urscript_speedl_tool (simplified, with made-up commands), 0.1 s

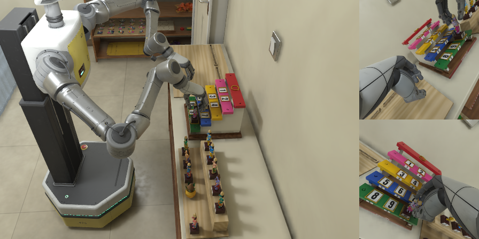R 79 891 1040, 2 100 1, 100 -2 2, 27, tips 15 29 135, 25 73 136, 6 72 136, -11 72 132. L 34 943 1312, 20 98 -7, -92 21 34, 27, tips 15 -29 134, 25 -72 135, 6 -73 135, -11 -73 131. Base. Camera 1045, 1 68 73, 100 -1 0

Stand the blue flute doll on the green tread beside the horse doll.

right: speedl(in_tool([-0.042, 0.013, -0.136, 0.00, 0.00, 0.00]), a=5)
right: rq_move(186)
right: set_thumb([0.000, 0.000, 0.000])
right: set_index([0.000, 0.000, 0.000])
right: set_middle([0.000, 0.000, 0.000])
right: set_ring([0.000, 0.000, 0.000])
left: speedl(in_tool([0.000, 0.000, 0.000, 0.00, 0.00, 0.00]), a=5)
left: rq_move(188)
left: set_thumb([0.000, 0.000, 0.000])
left: set_index([0.000, 0.000, 0.000])
left: set_middle([0.000, 0.000, 0.000])
left: set_ring([0.000, 0.000, 0.000])
set_base([0.000, 0.000, 0.00])
